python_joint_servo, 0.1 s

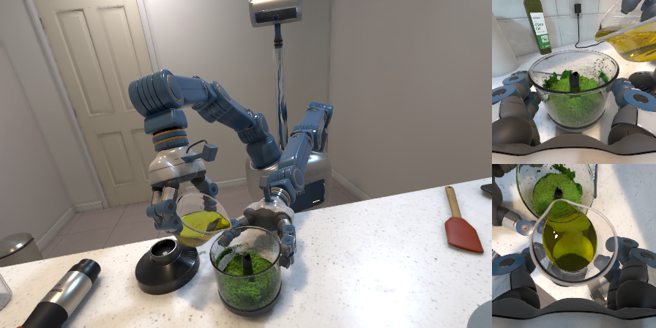R joints 38 43 21 34 -19 76 22, 579 -545 147, 40 3 -92, 56 -80 22, 71, tips 0 -48 116, 16 50 117, -16 40 117. L joints -46 100 -17 15 159 5 -66, 624 -447 69, 67 -74 -11, -74 -67 0, 99, tips 0 61 118, 15 -61 118, -15 -59 118. Torso joints 104. Camera 959 -574 376, -87 33 -38, 39 92 -10
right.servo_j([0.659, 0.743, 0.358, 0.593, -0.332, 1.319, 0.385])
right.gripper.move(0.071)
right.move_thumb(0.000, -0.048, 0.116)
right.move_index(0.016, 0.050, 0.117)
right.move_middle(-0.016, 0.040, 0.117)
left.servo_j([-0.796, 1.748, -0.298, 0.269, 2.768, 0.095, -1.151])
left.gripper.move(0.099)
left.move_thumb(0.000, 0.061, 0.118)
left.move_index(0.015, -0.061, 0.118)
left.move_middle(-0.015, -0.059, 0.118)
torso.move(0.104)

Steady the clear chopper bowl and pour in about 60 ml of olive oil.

right.servo_j([0.645, 0.736, 0.344, 0.605, -0.352, 1.314, 0.393])
right.gripper.move(0.057)
right.move_thumb(0.000, -0.035, 0.115)
right.move_index(0.015, 0.037, 0.116)
right.move_middle(-0.015, 0.032, 0.116)
left.servo_j([-0.796, 1.747, -0.298, 0.270, 2.767, 0.095, -1.151])
left.gripper.move(0.084)
left.move_thumb(0.000, 0.054, 0.119)
left.move_index(0.015, -0.054, 0.119)
left.move_middle(-0.015, -0.054, 0.119)
